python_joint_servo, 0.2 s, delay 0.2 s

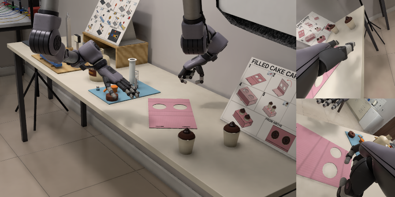R joints 11 5 78 42 -93 -96, 416 -212 115, 0 0 -100, -9 100 0, 21, tips 16 21 108, 23 71 109, 5 43 74, -11 40 66, -27 37 60. L joints -25 2 93 -137 79 69, 181 80 95, -1 -5 -100, 17 98 -5, 49, tips 69 -87 86, 31 -146 93, 5 -157 97, -20 -148 94, -44 -123 85. Torso joints 652. Base. Camera -1363 -462 759, 90 23 -38, 26 -97 3
right.servo_j([0.189, 0.096, 1.361, 0.736, -1.621, -1.669])
right.gripper.move(0.021)
right.move_thumb(0.016, 0.021, 0.108)
right.move_index(0.023, 0.071, 0.109)
right.move_middle(0.005, 0.043, 0.074)
right.move_ring(-0.011, 0.040, 0.066)
right.move_little(-0.027, 0.037, 0.060)
left.servo_j([-0.429, 0.043, 1.619, -2.396, 1.383, 1.197])
left.gripper.move(0.049)
left.move_thumb(0.069, -0.087, 0.086)
left.move_index(0.031, -0.146, 0.093)
left.move_middle(0.005, -0.157, 0.097)
left.move_ring(-0.020, -0.148, 0.094)
left.move_little(-0.044, -0.123, 0.085)
torso.move(0.652)
base.move(0.000, 0.000, 0.000)

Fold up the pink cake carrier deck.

right.servo_j([0.185, 0.097, 1.381, 0.738, -1.633, -1.658])
right.move_thumb(0.015, 0.021, 0.108)
right.move_middle(0.005, 0.043, 0.075)
right.move_ring(-0.011, 0.040, 0.067)
right.move_little(-0.027, 0.038, 0.060)
left.servo_j([-0.433, 0.044, 1.637, -2.397, 1.394, 1.207])
left.move_thumb(0.069, -0.087, 0.087)
left.move_ring(-0.021, -0.148, 0.094)
left.move_little(-0.045, -0.125, 0.081)
torso.move(0.610)
